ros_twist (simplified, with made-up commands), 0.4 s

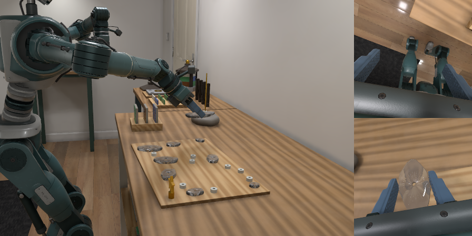R 534 -356 119, 70 -6 -71, -8 -100 0, 53. L 309 170 250, 0 0 -100, 0 -100 0, 110. Base. Camera 19 -1359 387, 39 89 -25, 92 -39 2

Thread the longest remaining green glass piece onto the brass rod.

right_twist: {linear: {x: 0.108, y: 0.164, z: 0.122}, angular: {x: 0.00, y: 0.00, z: 0.20}}
right_gripper: {position: 0.040}
left_twist: {linear: {x: 0.000, y: 0.000, z: 0.000}, angular: {x: 0.00, y: 0.00, z: 0.00}}
left_gripper: {position: 0.110}
cmd_vel: {linear: {x: 0.000, y: 0.000}, angular: {z: 0.000}}
